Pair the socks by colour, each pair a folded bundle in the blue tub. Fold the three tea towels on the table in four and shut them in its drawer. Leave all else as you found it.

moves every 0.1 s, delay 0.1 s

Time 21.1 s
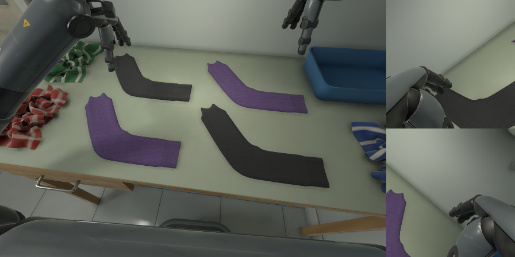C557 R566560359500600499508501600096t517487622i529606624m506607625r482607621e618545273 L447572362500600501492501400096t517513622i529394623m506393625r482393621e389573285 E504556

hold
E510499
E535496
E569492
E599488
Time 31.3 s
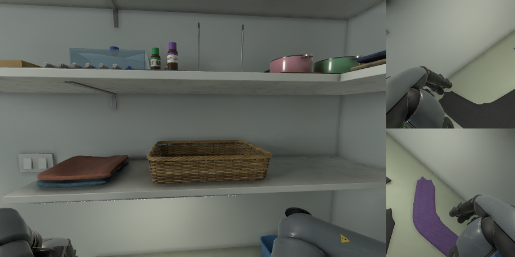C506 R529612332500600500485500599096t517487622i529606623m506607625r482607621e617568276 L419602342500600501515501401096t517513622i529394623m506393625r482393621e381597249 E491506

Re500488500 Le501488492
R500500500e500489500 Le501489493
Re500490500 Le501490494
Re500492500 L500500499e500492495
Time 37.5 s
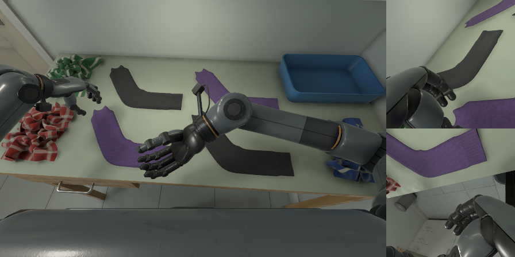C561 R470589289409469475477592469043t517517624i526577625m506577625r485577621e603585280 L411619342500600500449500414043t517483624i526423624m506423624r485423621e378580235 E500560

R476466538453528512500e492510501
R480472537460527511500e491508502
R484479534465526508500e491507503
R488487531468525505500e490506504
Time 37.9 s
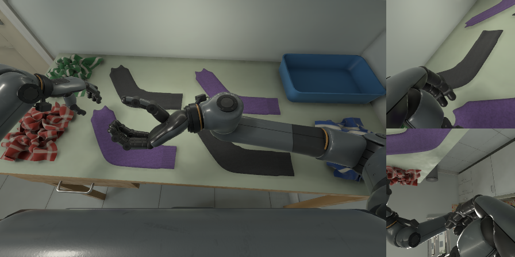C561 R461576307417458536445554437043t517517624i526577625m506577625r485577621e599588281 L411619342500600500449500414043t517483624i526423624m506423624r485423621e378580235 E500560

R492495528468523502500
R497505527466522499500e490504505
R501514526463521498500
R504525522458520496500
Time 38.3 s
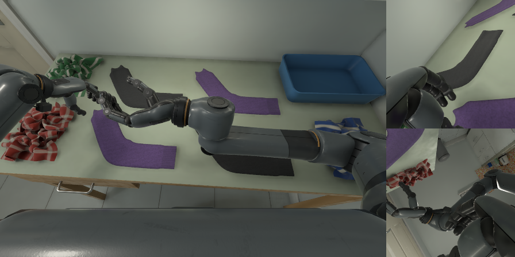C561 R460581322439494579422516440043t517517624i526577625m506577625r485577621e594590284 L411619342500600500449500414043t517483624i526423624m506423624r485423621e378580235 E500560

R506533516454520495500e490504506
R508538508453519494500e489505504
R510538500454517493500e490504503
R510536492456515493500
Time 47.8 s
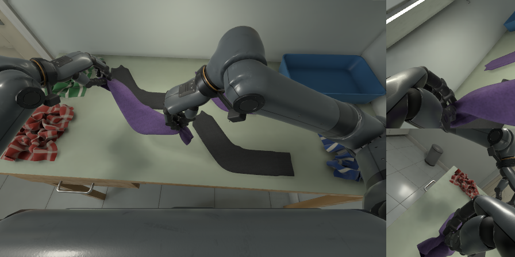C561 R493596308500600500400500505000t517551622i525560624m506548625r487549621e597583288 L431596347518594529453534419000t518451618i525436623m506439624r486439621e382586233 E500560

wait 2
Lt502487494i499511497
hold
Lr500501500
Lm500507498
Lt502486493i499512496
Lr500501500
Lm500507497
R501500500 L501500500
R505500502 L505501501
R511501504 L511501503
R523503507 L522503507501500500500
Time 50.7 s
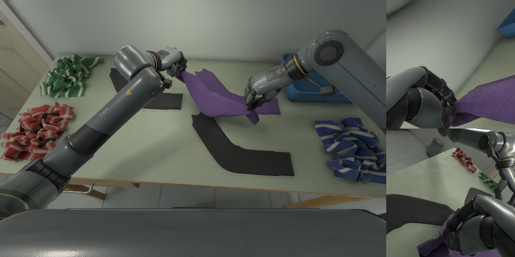C561 R554613335500600500400500505000t517551622i525560624m506548625r487549621e618577260 L491613375515595526451530418000t518450619i525436624m506439624r486441621e416603279 E500560

R528515521 L529515522494500503500
R528516522 L529516523495500503500
R527516521 L527516522495500503500
R520513516 L521512517496500503500
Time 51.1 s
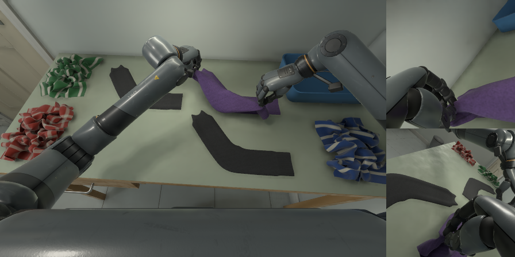C561 R565619343500600500400500504000t517551622i525560624m506548625r487549621e617578263 L503619383511598518450521416000t518450619i525436624m506439624r486441621e429599291 E500560

R512508510 L512507511
R505503505 L505503504499500500500
R501500501
hold
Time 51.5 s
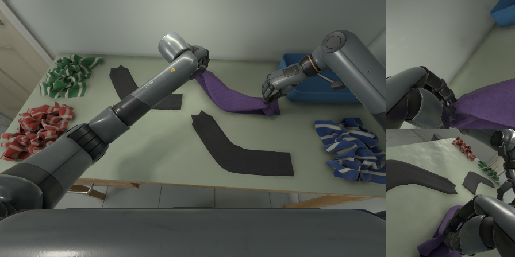C561 R570622347500600500400500505000t517551622i525560624m506548625r487549621e616579265 L507622387509599514450517415000t518450619i525436624m506439624r486441621e433597294 E500560

hold
hold
hold
hold
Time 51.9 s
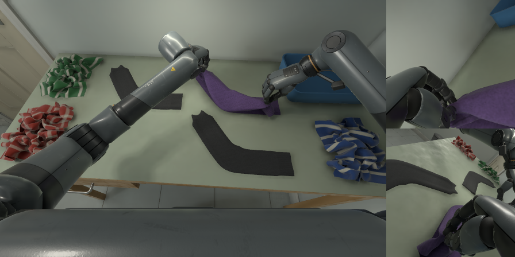C561 R570623347500600501400500505000t517551622i525560624m506548625r487549621e616579265 L507622387509599514450517415000t518450619i525436624m506439624r486441621e433597293 E500560

R503500502 L501501502
R506500505500500499500 L502502505499500501500
R511502509500500497500 L505503508498500502500
R515504512500500496500 L506505511497500502500
R513505512500500496500 L507506511496500502500
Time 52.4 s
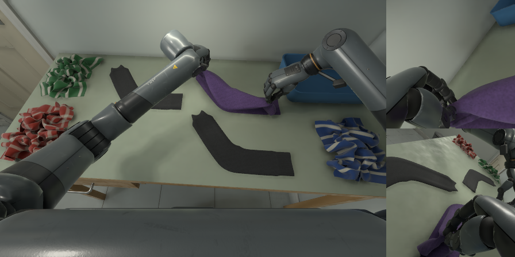C561 R574623350503600500400503505000t517551622i525560624m506548625r487549621e615578267 L509623390507599512449514415000t518450619i525436624m506439624r486441621e437594297 E500560

R510506510500500496500 L507507510496500502500
R507507508500500496500 L505508509497500502500
R504508507500500497500 L505508508497500502500
R501510506500500500500 L504509507497500502500
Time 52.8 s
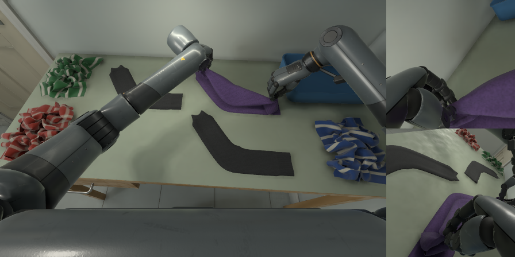C561 R578626354509600500400509504000t517551622i525560624m506548625r487549621e613578271 L511627394504600507449508414000t518450619i525436624m506439624r486441621e443590300 E500560

R499513505500500504500 L504511506497500502500e509489508
R497515504501500505500 L503513505497499502500e506488508
R495516503501500505500 L502512505497499502500e507490506
R495513501500500504500 L502510503
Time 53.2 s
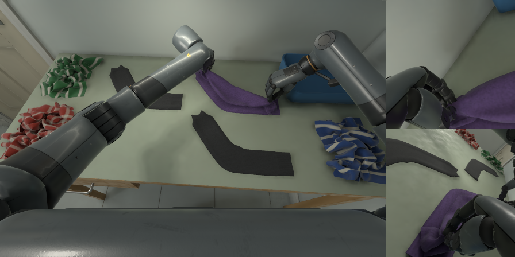C561 R577632356504600500400503504000t517551622i525560624m506548625r487549621e611581272 L513632396501600501449502414000t518450619i525436624m506439624r486441621e447586304 E500560

R496509500500500503500 L501506501499500501500
L500502500
hold
L500500500
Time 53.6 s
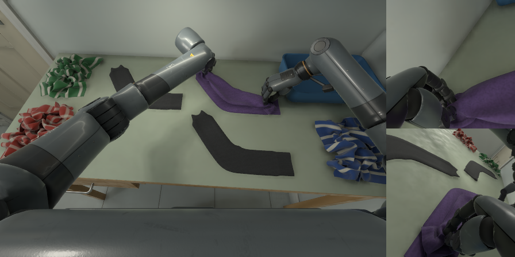C561 R576636357500600501400500504000t517551622i525560624m506548625r487549621e610582272 L513634397500600500449500414000t518450619i525436624m506439624r486441621e448585304 E500560

hold
L500500500
R500500498 L499500498
R500500496 L498500496
R499500494 L496500494
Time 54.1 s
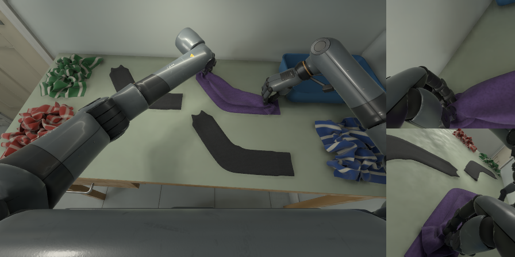C561 R576636356500600500400500504000t517551622i525560624m506548625r487549621e610583271 L513635396500600500449500414000t518450619i525436624m506439624r486441621e447586303 E500560

R498499492 L494500491
R499500492 L495500492
R499500495 L497499495
L499500498
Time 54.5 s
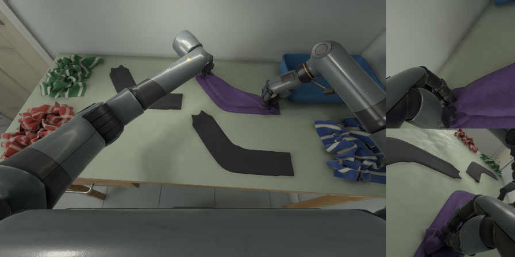C561 R575636353500600501400500504000t517551622i525560624m506548625r487549621e612583269 L511634394500600500449500414000t518450619i525436624m506439624r486441621e444588302 E500560

hold
hold
hold
hold
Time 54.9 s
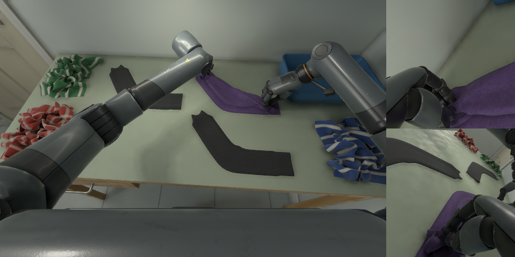C561 R575635353500600501400500504000t517551622i525560624m506548625r487549621e612583269 L511635393500600500449500414000t518450619i525436624m506439624r486441621e444588302 E500560

hold
Rt503516491i499490496m500495496r500503501 Lt502490496i499510497m500504498r500498501
Rt500494500i500503500m500514502r499512502 Lt500509502i500498500m500493500r499489501
Rt500473503i502518501m500529503r497530502 Lt499532505i501485501m500487500r499484501
Rt498464504i502522501m500532501r497532500 Lt499539505i502481501m500482501r498480500
R500500499t500468502i502519500r498521498 Lt499531503i502483501m500485501
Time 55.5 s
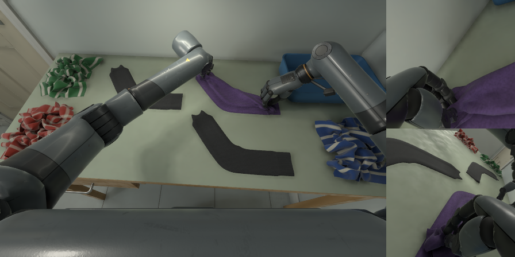C561 R575636353500600501400500504027t517531624i526575625m506573627r485575623e612583269 L511635393500600500449500414033t517475624i526424625m506427624r485425622e444588302 E500560

Rt500479499m500511497 Lt500515500i501492500m500489500r499491499
Ri500503500r500502499
hold
hold
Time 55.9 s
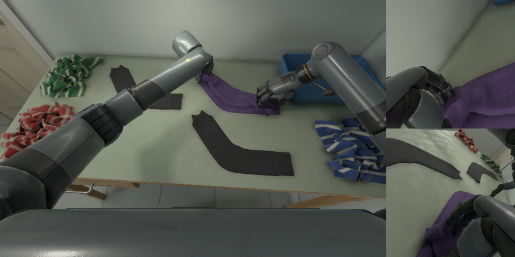C561 R575636353500600501400500504056t517511623i527584625m506583624r484583621e612583269 L511635393500600500449500414056t517489624i527416625m506417624r484416621e444588302 E500560

hold
hold
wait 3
R500495500 L499494499501500499500
R500489500 L499488498502500498500
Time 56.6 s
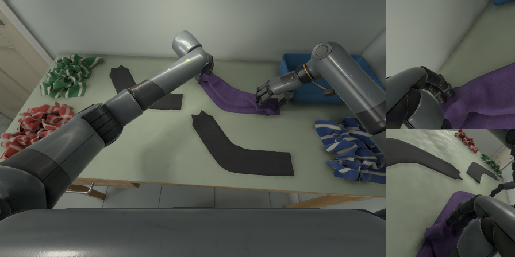C561 R575635353500600500400500504057t517510623i527584625m506584624r484583621e612582268 L511634393500600500449500414057t517490624i527416625m506416624r484416621e443588302 E500560

R501480499 L496478496504500497500
R502475497 L494471493505500497500
R503478496500501500500 L491473490506500497500
R503484496500503500500 L488477489507500496500
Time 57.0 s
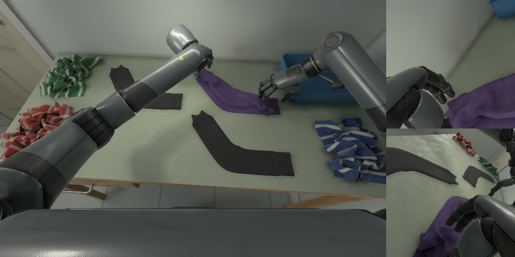C561 R576626352500600501400500505057t517510623i527584625m506584624r484583621e614579268 L509623391505600508450509414057t517490624i527416625m506416624r484416621e436591299 E500560

R503488494500504500500 L484481487507500496500
R504489492499504500500 L480482485507500496500
R504490490500504500500 L475484483507500495500
R504492488500505500500 L472487481506501495500
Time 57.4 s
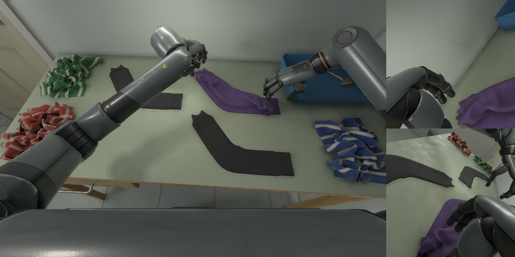C561 R578621349500600501401500511057t517510623i527584625m506584624r484583621e617577263 L500615385511597520451523416057t517490624i527416625m506416624r484416621e424596291 E500560

R505493486500505500500 L468490478506501496500
R505495485500504500500 L467493478506500496500
R504498488500503500500e507492487 L473497482505500497500
R503500493 L482499489503500499500
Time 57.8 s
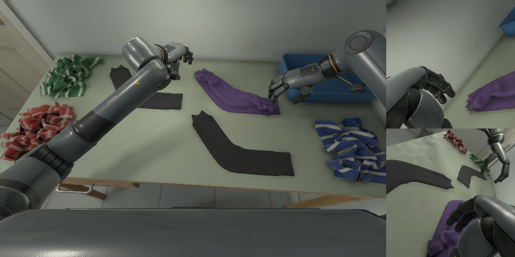C561 R580619343500600501402500517057t517510623i527584625m506584624r484583621e621575256 L487611376517594528452533419057t517490624i527416625m506416624r484416621e411600279 E500560

R502500497 L492500496
hold
hold
hold
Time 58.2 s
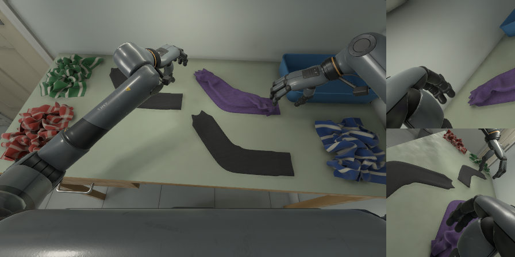C561 R580619342500600501402500518057t517510623i527584625m506584624r484583621e621574255 L485611375517594529452534419057t517490624i527416625m506416624r484416621e409601277 E500560

R494500504500502501500t500499500i500501500m500501500r500502500 L495500499t500496500i500503500m500503500r500503500
R487500509500504501500 L488500500499500500500t500494500i500505500m500505500r500505500
R477500516500508501500 L477501501e483491494
R468500522501511502500m500501500 L468501501498500501500t499500500i500501500m500500501r500505500e479489492
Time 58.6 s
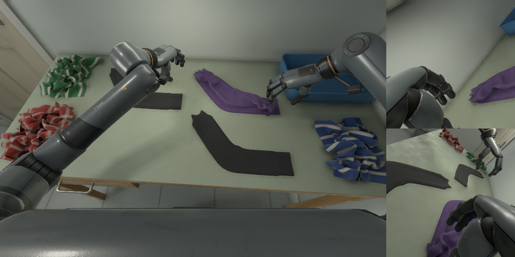C561 R575619346499600501403499524059t517509623i527585625m506585624r484585621e619576258 L480611375517594529452533419048t517485624i527420625m506420624r484420621e405599275 E500560

R463499525501512502500 L465501500498500501500t500493499i500504500m500502500r500503500e479489491
R463499525501512502500 L466502500498500501500t500499500i500502500
R464500526502512503500 L466503500497500501500t500494499i500504499m500503499
R465500526502512503500 L467502500497500501500t500502500i500501500
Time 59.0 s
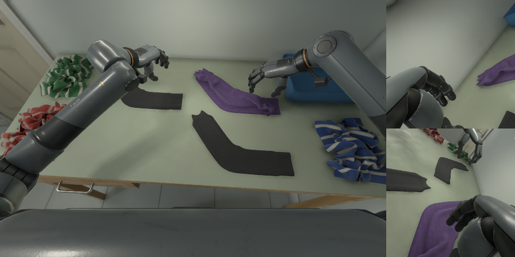C561 R557619359495600502410495543059t517509623i527585625m506585624r484585621e614580267 L463612375515596525451529418041t517481623i526424624m506423624r485423621e397594271 E500560

R464499526502512502500 L468503500498500501500m500501500
R464499527502512502500 L468504501498500501500
R463500528501513501500 L468504502498500502500
R463501529500514500500 L468505502497500502500
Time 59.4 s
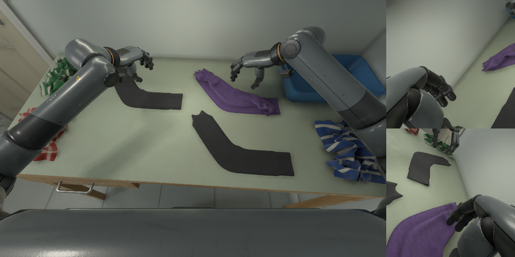C561 R544619370494600504418493557059t517509623i527585625m506585624r484585621e606584277 L451614376513597522451526417043t517483623i526424625m506423624r485423621e390589268 E500560

R461503531500514500500 L467507505496500502500
R458505533499515499500 L467509508496500502500
R458507533499515498500 L467510512497500502500
R459508533499515498500 L469511514497500502500
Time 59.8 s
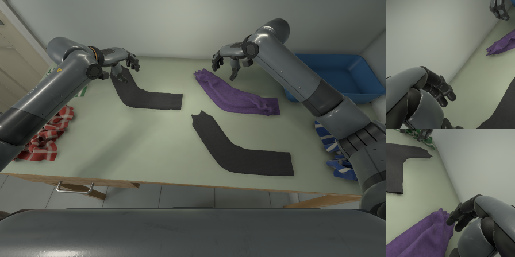C561 R526621384496600502432496573059t517509623i527585625m506585624r484585621e591586290 L437618379510598517450520416043t517483623i526424625m506423624r485423621e387584268 E500560

R464510529499515498500 L472509515497500502500
R471511525499515498500 L477508514496499502500
R480513519499512498500 L483504514497499502500
R488515513500508499500 L488501513498500502500
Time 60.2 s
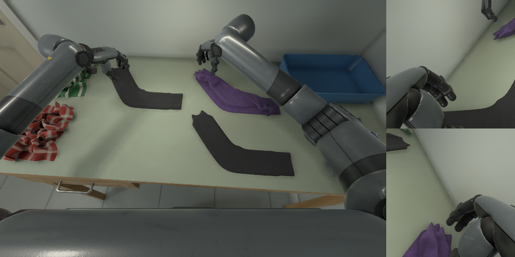C561 R514626394500600500449500586059t517509623i527585625m506585624r484585621e575586299 L426621385508599512450515415043t517483623i526424625m506423624r485423621e388582273 E500560

R494518509501505499500 L491500512498500502500
R497520506 L494500512498500502500
R498516504 L497499510498500501500
R499511502 L499499506
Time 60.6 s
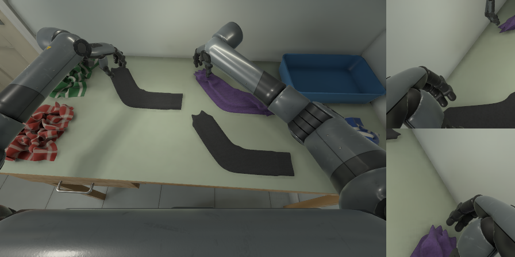C561 R512633397501600500452500588059t517509623i527585625m506585624r484585621e570587300 L423621390506599509449511414043t517483623i526424625m506423624r485423621e391580279 E500560

R500505500
hold
hold
L500500500
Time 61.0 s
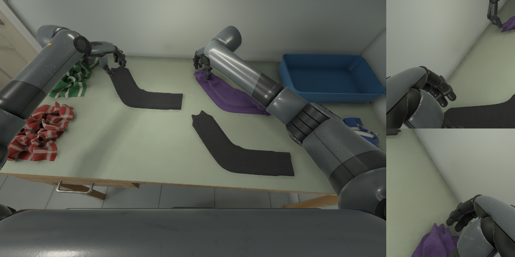C561 R512635398501600500452500588059t517509623i527585625m506585624r484585621e569587300 L423621391506599509450510414043t517483623i526424625m506423624r485423621e391580279 E500560

R500500500
R500501500
R500503499
R501507498
R501509497
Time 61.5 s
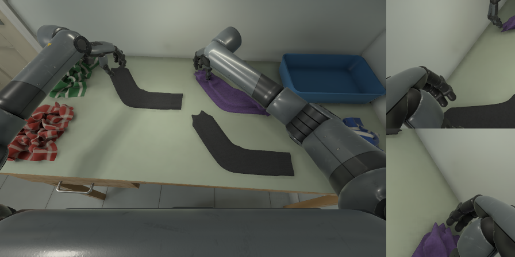C561 R512637397501600500452500588059t517509623i527585625m506585624r484585621e569588299 L423621391506599509450510414043t517483623i526424625m506423624r485423621e391580279 E500560

R501508498
R501505499
hold
Rt500499500
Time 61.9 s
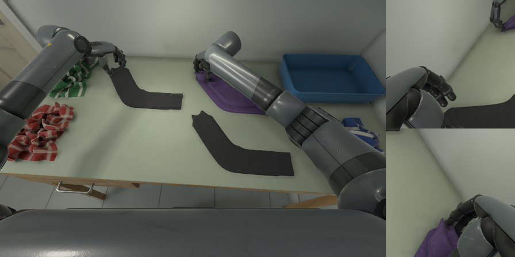C561 R512639397501600500452500588059t517509623i527585625m506585624r484585621e569589299 L423621391506599509450510414043t517483623i526424625m506423624r485423621e391580279 E500560

hold
Rt500499501
Rt500503501i500498500m500497501r500497500
R500501499t500505500i500495500m500495500r500495500
R500502499
Ri500495500m500495500r500495500
Rt500504500i500495500m500495500r500495500
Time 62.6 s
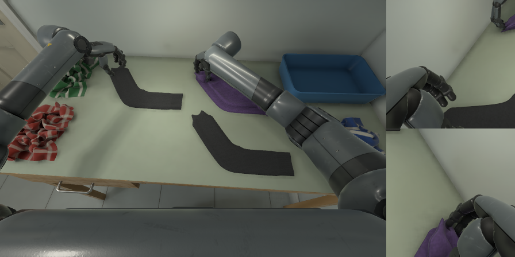C561 R512639397501600500452500588052t517511624i527580625m506581624r484581621e569589299 L423621391506599509450511414043t517483623i526424625m506423624r485423621e391580279 E500560

Rt500505500i500495500m500495500r500495500
Ri500495500m500495500r500495500
Rt500505500i499495500m500495500r500495500
Rt500505500i499495500m500495500r500495500
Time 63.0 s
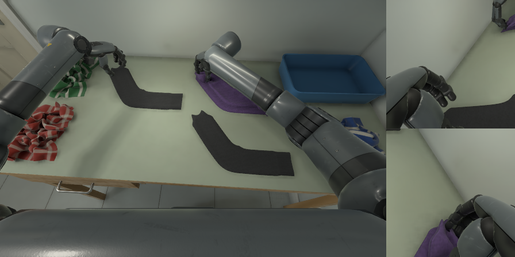C561 R512639397501600500452500588045t516513624i526574625m506575625r485575621e569589299 L423621391506599509450511414043t517483623i526424625m506423624r485423621e391580279 E500560

Rt500505500i499495500m500495500r500495500
Rt500506500i499494500m500495500r500495500
Ri499494500m500495500r500495500
Rt501506500i499494500m500495500r500495500
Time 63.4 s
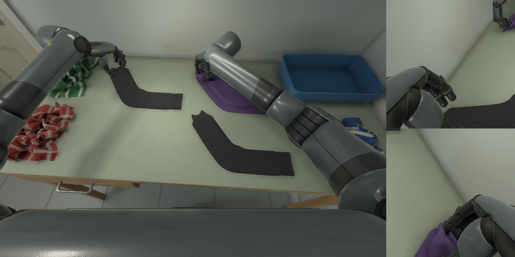C561 R512639397501600500452500588036t516515624i525568625m506568625r486568621e569589299 L423621391506599509450511414043t517483623i526424625m506423624r485423621e391580279 E500560

Rt501507500i499494500m500495500r500495500
Rt501507500i499494500m500495500r500495500
Rt501508500i499494500m500495500r500495500
Rt501508500i499493500m500495500r500495500
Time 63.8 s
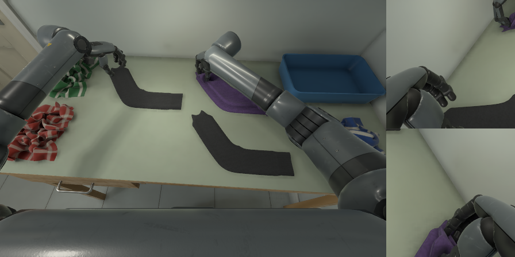C561 R512639397501600500452500588026t516518624i525561625m506562625r486562621e569589299 L423621391506599509450511414043t517483623i526424625m506423624r485423621e391580279 E500560

Rt500509500i499493500m500495500r500495500
Rt500510499i499493499m500495500r500495500
R500502501t500504499i499492499m500495500r500495500
Rt501502499m500494500r500495500
